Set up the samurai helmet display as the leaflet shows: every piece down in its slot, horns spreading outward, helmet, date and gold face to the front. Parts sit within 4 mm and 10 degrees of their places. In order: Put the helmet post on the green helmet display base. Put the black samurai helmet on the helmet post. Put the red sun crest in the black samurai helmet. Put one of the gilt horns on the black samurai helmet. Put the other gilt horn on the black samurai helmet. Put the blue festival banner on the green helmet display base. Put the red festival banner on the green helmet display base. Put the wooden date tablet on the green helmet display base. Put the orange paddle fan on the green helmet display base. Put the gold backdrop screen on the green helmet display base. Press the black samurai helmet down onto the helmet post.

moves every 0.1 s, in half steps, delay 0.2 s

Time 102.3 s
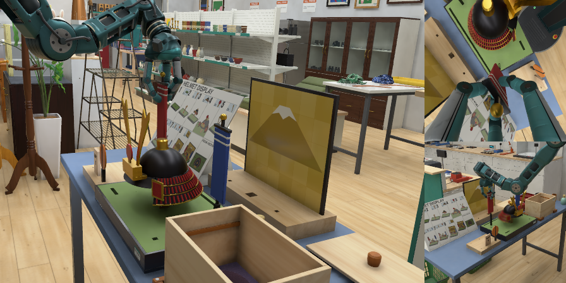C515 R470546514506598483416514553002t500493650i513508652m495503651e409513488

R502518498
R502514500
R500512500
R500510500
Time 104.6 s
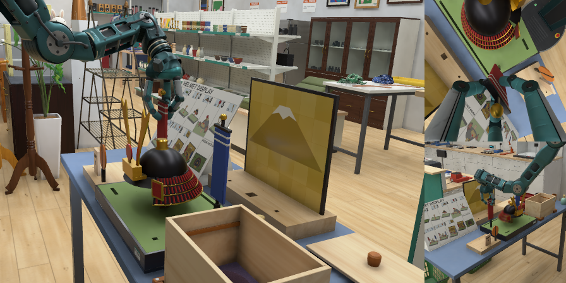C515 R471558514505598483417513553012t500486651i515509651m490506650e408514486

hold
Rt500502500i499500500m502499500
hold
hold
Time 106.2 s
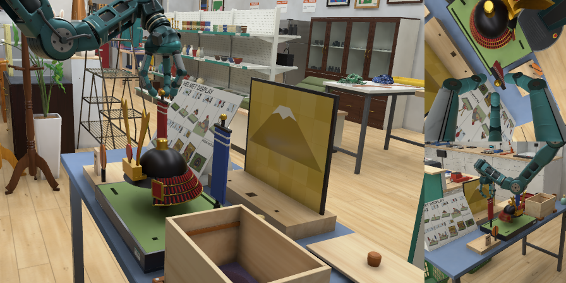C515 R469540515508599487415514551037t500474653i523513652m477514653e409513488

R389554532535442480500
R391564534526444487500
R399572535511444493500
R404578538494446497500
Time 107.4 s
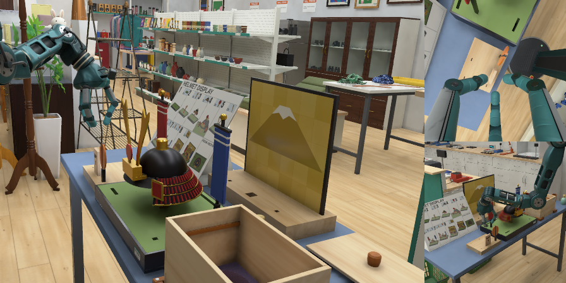C515 R420571533516596478410505457033t500475653i522513652m478512653e380526475

R498524500
hold
hold
R500500500500500500500
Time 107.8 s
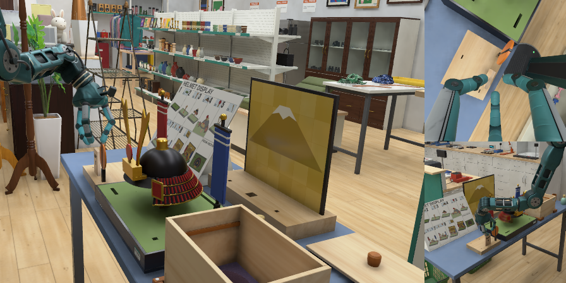C515 R418582534516594470412500453033t500475653i522513652m478512653e380524478

hold
hold
R500512500500498500500
R500524500
R500538500500498500500
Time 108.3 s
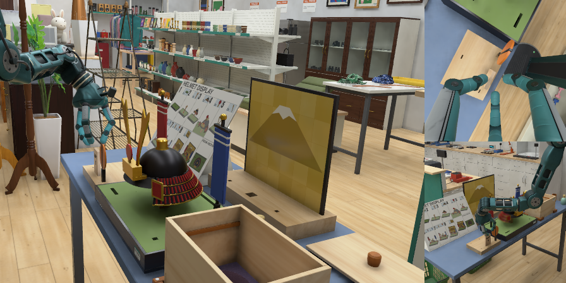C515 R418582534516594470412500453033t500475653i522513652m478512653e380524478

R500544500t500503500i498499500m503498500
R500540500t500505500i496498500m505497500
R500530500t500505500
R500516500t500505500i496498500m505497500
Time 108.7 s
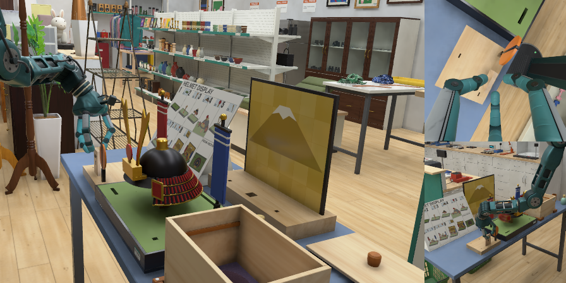C515 R418589534516594470412500452033t500476653i522512652m479512653e380524479

R500506500t500505500i496498500m505497500
Rt500505500i496498500m505497500
Rt500505500i496498500m505497500
Rt500505500i496498500m505497500
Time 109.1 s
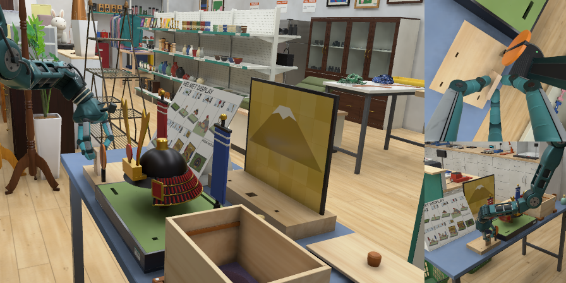C515 R418593534516594470412500452020t500482653i517510652m485509653e380524480

Rt500500499i496498500m501500499
Rt500500499i495497500m500500499
Ri495497500
Ri495497500
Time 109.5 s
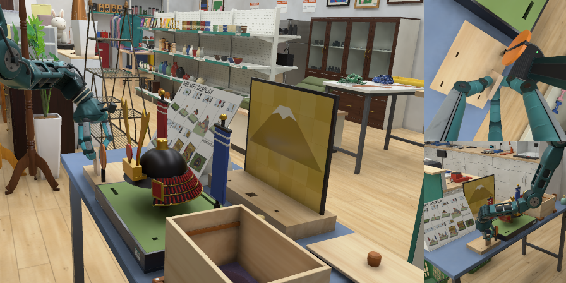C515 R418593534516594470412500452013t500485653i513508653m488507653e380524480

Ri494497499
R500496500i493496499
R500482500t500506497i492495495m506496497
R500466500t500516492i481489486m518490489
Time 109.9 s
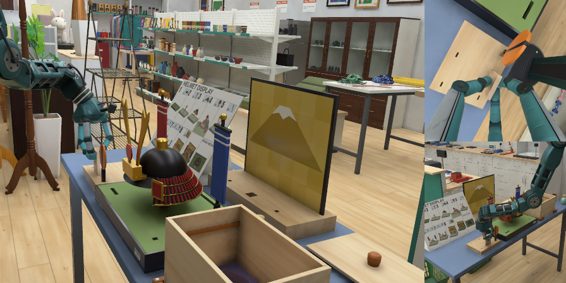C515 R418593534516594470412500452011t500484653i509505654m488507653e380524480

R500460500t500525486i472484476m527484480
R500462500t500527483i472484475m525486480
R500476500t500527484i473484477m524486480
R500490500i474484477
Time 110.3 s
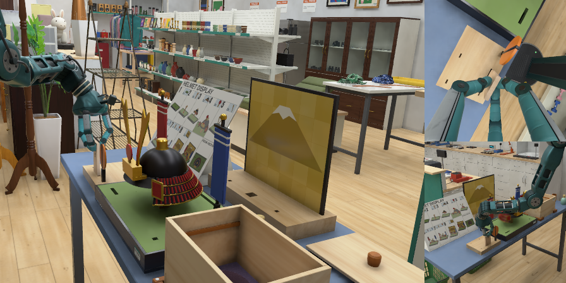C515 R418587534516594470412500452003t500485653i505503651m494503649e380524478

Rt500526484
hold
R502498500
R510482499
R523466497i474484478
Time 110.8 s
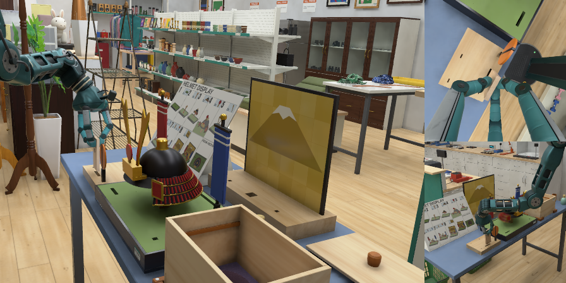C515 R418585534516594470412500452002t500485652i505503651m494503649e380525478

R552462489502498498500
R582468474
R594480444
R588492415502500500500t500527484i475484478
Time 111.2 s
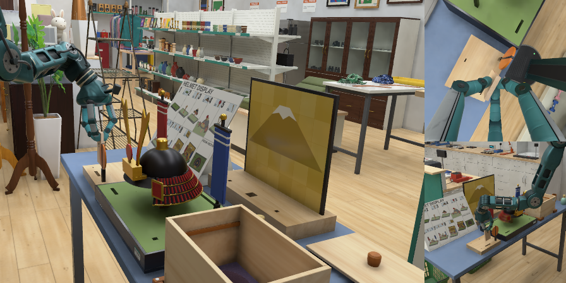C515 R423579533517594471413501451002t500485652i505503651m494503649e381525478

R561500385502500498500i475484479
R535502373502498496500i475484479
R508506374i475484479
R496510389i475484479
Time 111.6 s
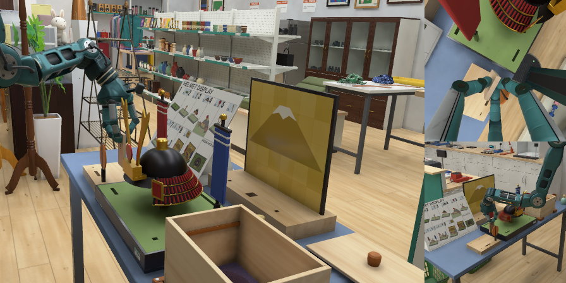C515 R441577517517595472413501451002t500485652i505503651m494503649e383527467

R492516418i475484479
R494518451i475484479
R497514477500500500500t500527483i476484479
R501510494i476484479
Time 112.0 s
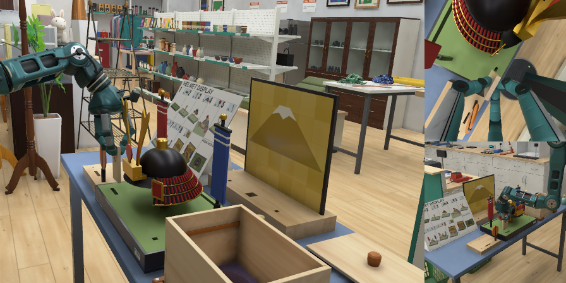C515 R441579494518595473413503450002t500485652i505503651m494503649e374529450

R500504500i476484479
R500502500t500526485i472484476
hold
hold
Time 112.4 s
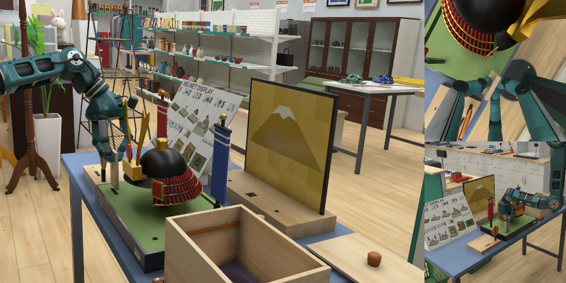C515 R441581491518595473413503450002t500485652i505503651m494503649e372529448

hold
R500506500502500500500
R500514500502500502500
R500516498502500502500
R500512500
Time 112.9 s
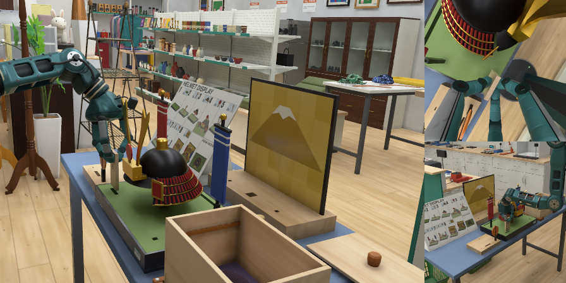C515 R441582491518595474413503450002t500485652i505503651m494503649e372529448

R500510500
R500510500
hold
hold
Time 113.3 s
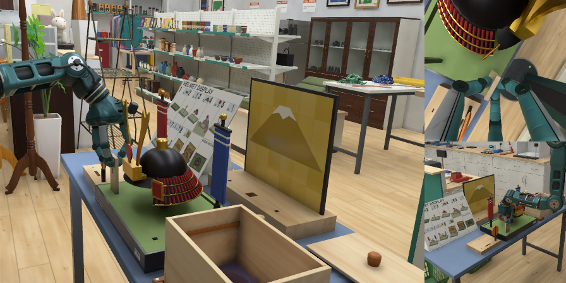C515 R441584491517595474413502450002t500485652i505503651m494503649e372529448

hold
R500510500
R500522500
R500528500
R500528500
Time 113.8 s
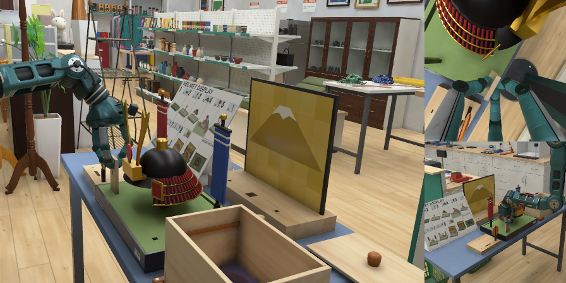C515 R441586491517595474413502450002t500485652i505503651m494503649e372529448

R500522500
R500514500
hold
R500502500
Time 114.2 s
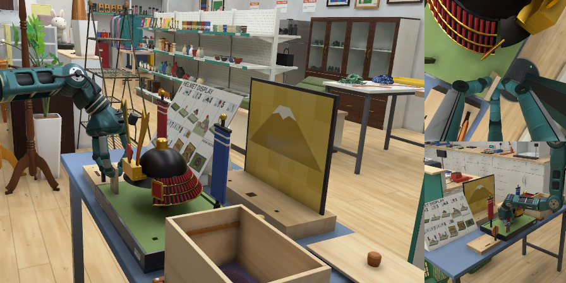C515 R441591491517595474413502450002t500485652i505503651m494503649e372529448

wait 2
Rt500514493i485491489m513493491
Rt500501500i499500500m501500500
Rt500499500i501500500m499500500
Rt500499500i501501500m499501500
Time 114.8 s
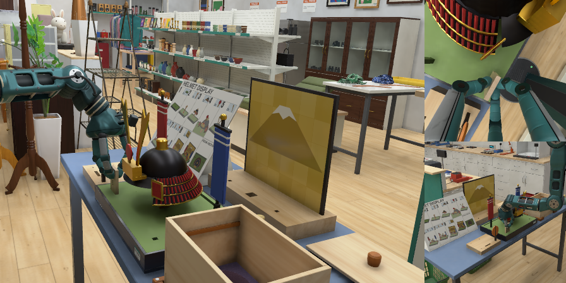C515 R441592491518595474413503450002t500485652i505503651m494503649e372529448

Rt500499499i501501499m498501499
Rt500498499i502501499
Rt500496499i509505500m494504501
Rt500496500i511506501m493504503
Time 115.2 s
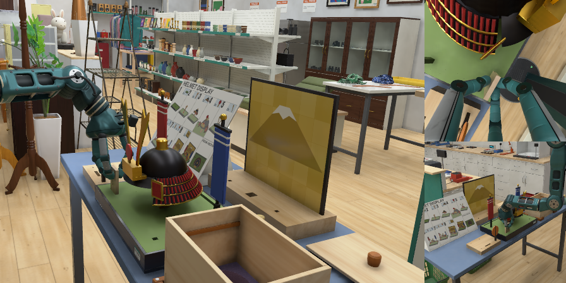C515 R441592491517595474413503450008t500482653i507504652m492505650e372529448

Rt500498500i508505501m493504503
Rt500502500i503502501
hold
hold
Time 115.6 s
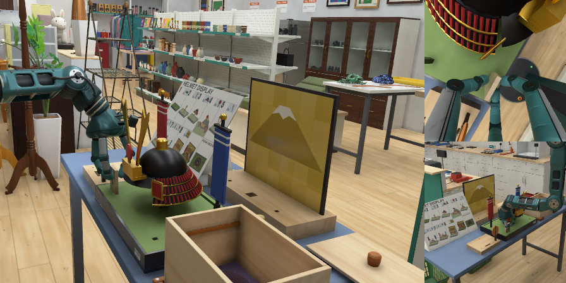C515 R441592491517595474413502450022t500478652i516510652m486508651e372529448

hold
hold
R500480500t500495500i505503500m495503500
R500456500t500497500i502501500m497502500
R500424502504502501500i502501500
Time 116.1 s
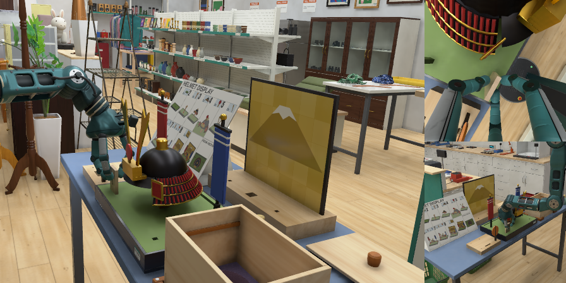C515 R441592491517595474413502450022t500480652i517510652m484509652e372529448

R498400502508506499500
R495390507527516497500
R492398515545528496500
R486424526557542493500
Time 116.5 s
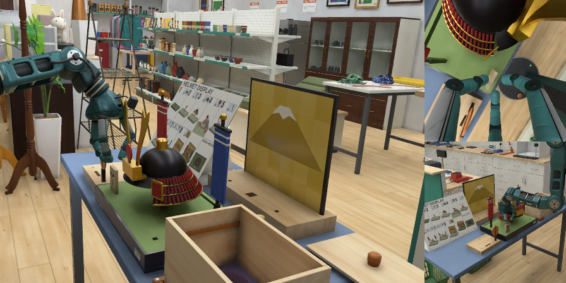C515 R441578492517596477412505452028t500477652i519511652m481511652e371529448

R481454540559552496500
R474486561548560504500
R470510575536568517500
R474530577524568533500
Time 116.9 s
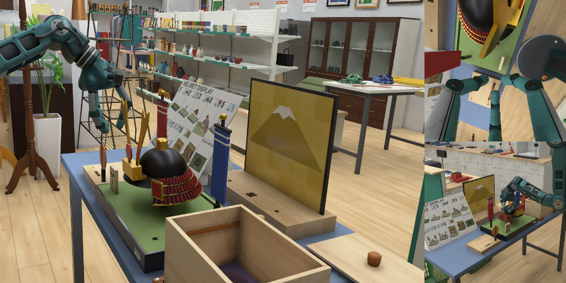C515 R438561498519598508404521482028t500477652i519511652m481511652e367528444

R479542568518560547500
R485544553514548550500
R489540535512536548500
R491530521510524536500
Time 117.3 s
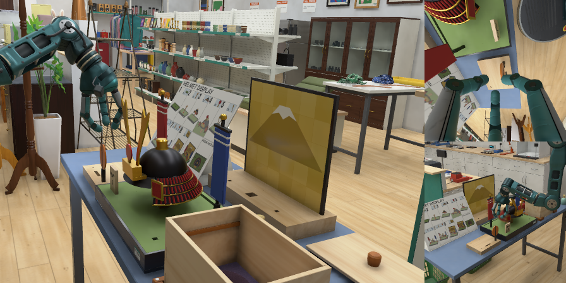C515 R432566513506597521405500530028t500477652i519511652m481511652e376529453

R494520511507516523500
R497510506504508513500
hold
hold
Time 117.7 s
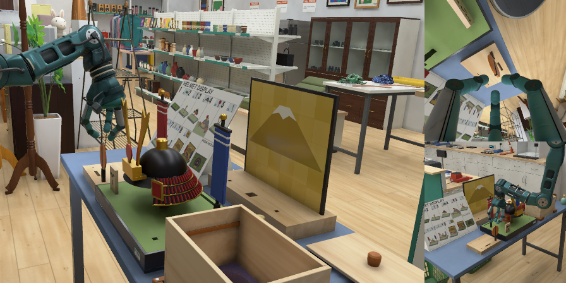C515 R430573519486595529416473547028t500477652i519511652m481511652e382528461

R500500500
R500502500
R498514500
R498530500502502502500
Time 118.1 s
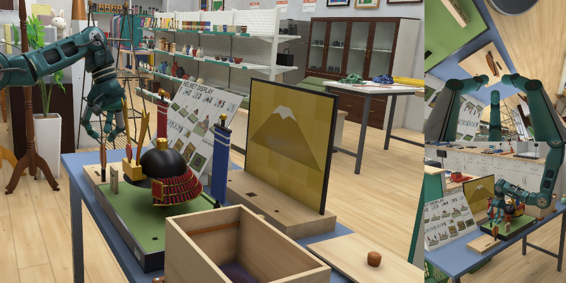C515 R430573519484594530417471548028t500477652i519511652m481511652e383528461

R498544502
R498552500502502502500t500502500i498499500m502499500
R498546500t500505500i496498500m504498500
R500534498i496498500
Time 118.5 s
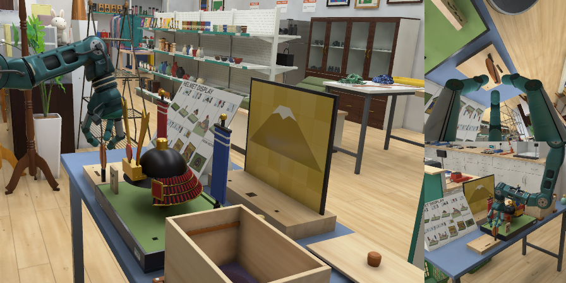C515 R429580519483594531418469548028t500477652i519511652m481511652e382528460

R500518500t500505500i496497500m504498500
Rt500505500i496497500m504498500
Ri496497500m504498500
R500500500t500505500i495497500m504498500
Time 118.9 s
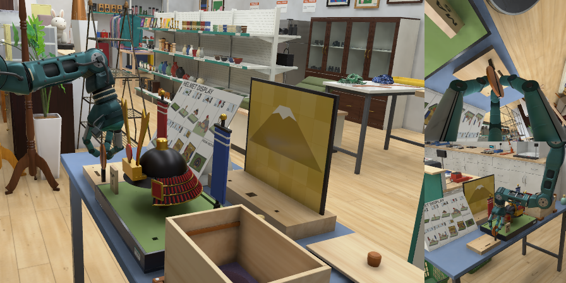C515 R429586519483593531418469549018t500483652i515509653m485509652e382528460

Rt500505500i495497500m504498500
Ri495497500m504498500
Rt500499500i499500499m504498500
Rt500499500m505497500
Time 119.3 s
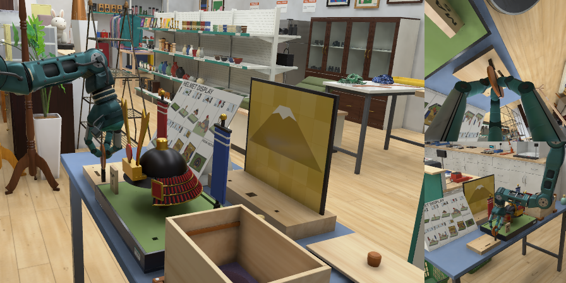C515 R429586519483593531418469549008t500488653i511506653m489506653e382528460

Rm505497500
Rt500505498i492495496m506496496
R500496500t500515492i480488488m517490487
R500482500t500523486i470483478m526485477
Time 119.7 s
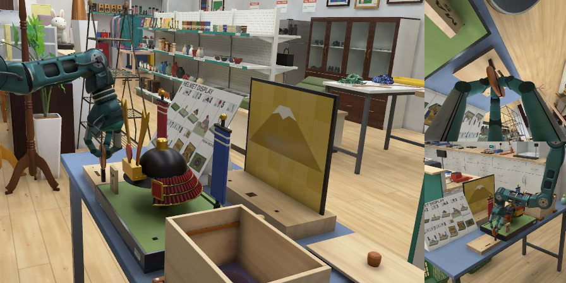C515 R429586519483593531418469549006t500488653i512507653m493504654e382528460

R500466500t500522485i468482474m527484475
R500458500m527485476
R500462500t500520487i469482475
R500476500m526485477
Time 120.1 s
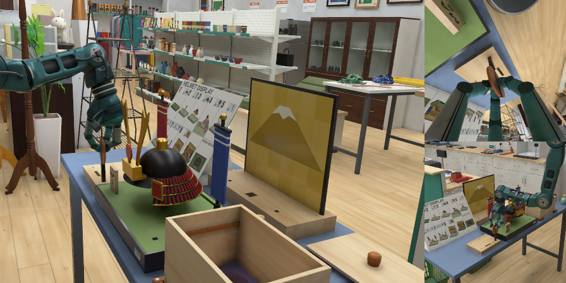C515 R429582519483593531418469549000t500493650i510506652m495503651e382528460

hold
hold
hold
R502480500
R504458499
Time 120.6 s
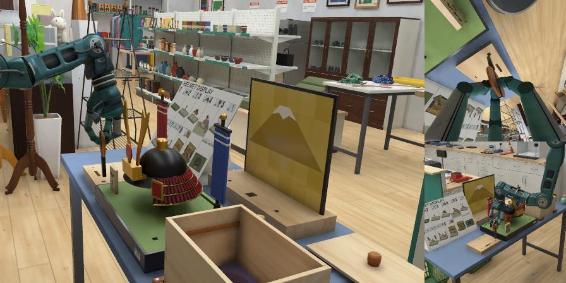C515 R429578519483593531418469549000t500493650i510506652m495503651e382528460

R509428493
R514406486
R530394468507502493500
R549398450514504486500
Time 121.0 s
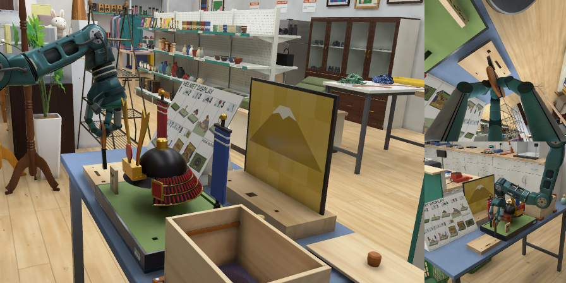C515 R430570518483593531418469549000t500493650i510506652m495503651e383528461

R564414430512504481500
R573428417508502483500
R576438409507502481500
R577444407505504478500
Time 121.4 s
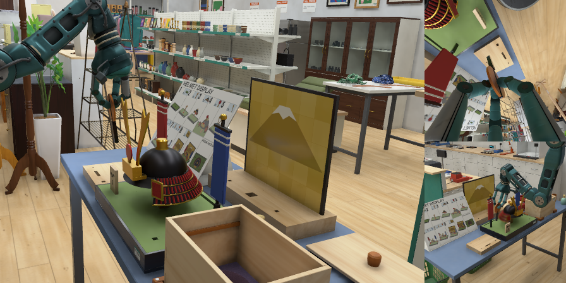C515 R439549509492592538417473548000t500493650i510506652m495503651e386528461

R571448404501506480500
R567448400496504481500
R562452395492504483500
R559456391490504485500
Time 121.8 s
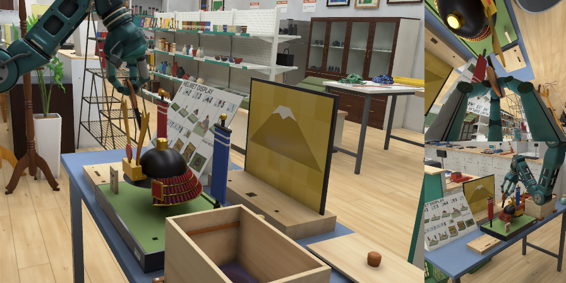C515 R455537490506591542415482550000t500493650i510506652m495503651e392527458

R555460388489502491500
R549462385486502496500
R544468381486502500500
R538480380487500504500
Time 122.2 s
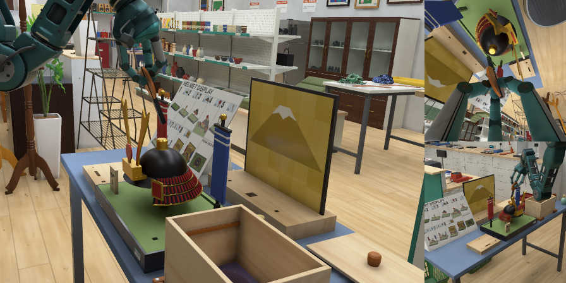C515 R468528467515592536415494552000t500493650i510506652m495503651e402524453

R533516387489498519500
R526556405493496535500
R518596440498494544500
R510622471502494545500
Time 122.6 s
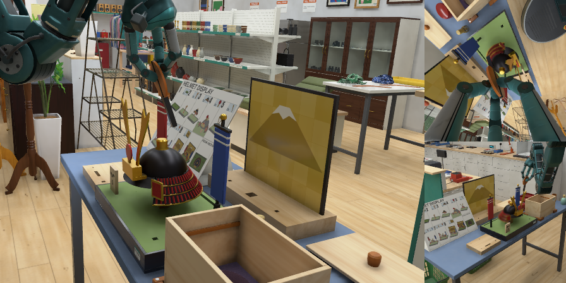C515 R476525443510595528415494552000t500493650i510506652m495503651e413519444

R505634495502496531500
R500634502500498516500
R496626503
R498612504
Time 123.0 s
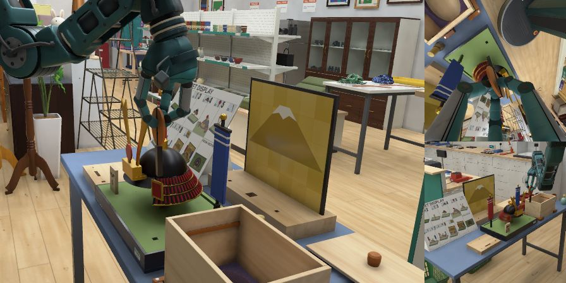C515 R478547434481594529418469548000t500493650i510506652m495503651e417517440

R498586504
R499558504
R499532504
R500514502
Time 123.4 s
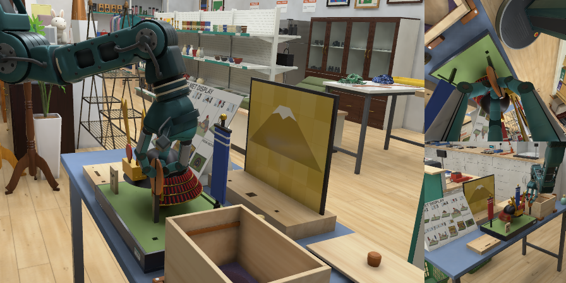C515 R477570434478593529419466548000t500493650i510506652m495503651e412520442

R500504502500500500500
R500502502
hold
hold
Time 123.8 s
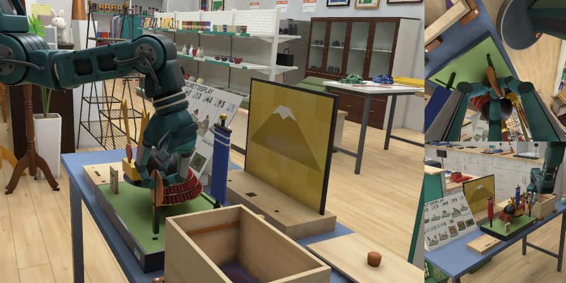C515 R477574434479593529419467548000t500493650i510506652m495503651e411520442

R500500500
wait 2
R498508500
R498514502502502498500
R498516502
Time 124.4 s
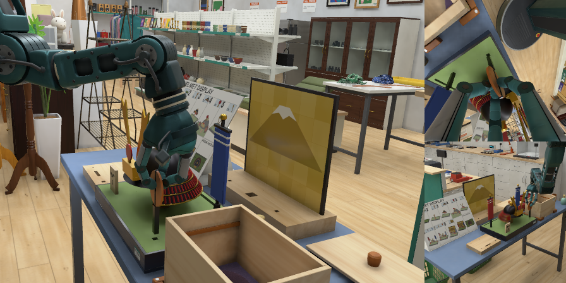C515 R477574434479593529419467548000t500493650i510506652m495503651e412520442

R500512500
R500512500
R500510500
R500506500
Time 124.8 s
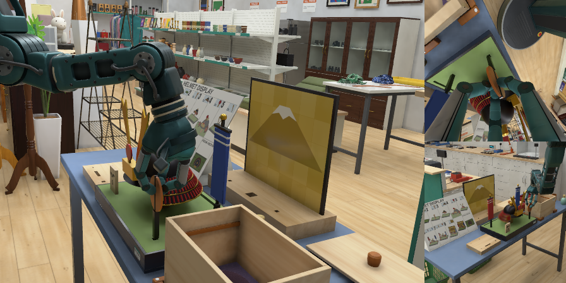C515 R477577434480593530419467548000t500493650i510506652m495503651e411520442

hold
hold
R500512500
R500522500
R500528500
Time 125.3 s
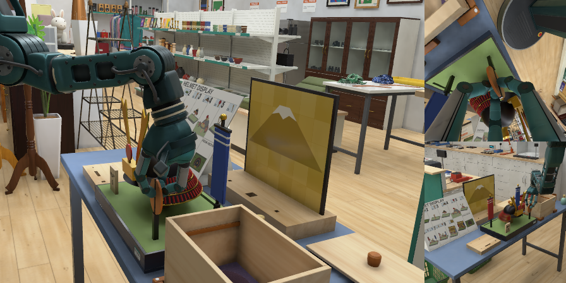C515 R477578434480593530419467548000t500493650i510506652m495503651e411520442

R500526500
R500522500
R500514500
R500506500
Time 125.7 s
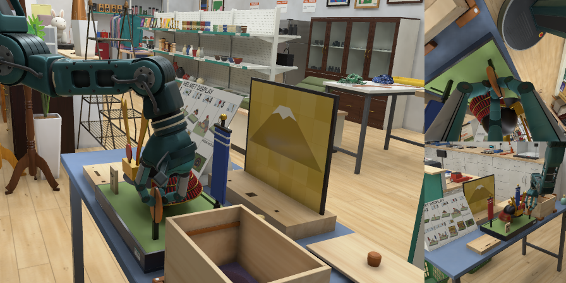C515 R477583434479593530419466548000t500493650i510506652m495503651e411520442

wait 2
Rt500517489i472484478m524486480
Rt500507495i484491489m511493491
Rt500494501i499500498m496502499
Rt500490502i505503500m490506501
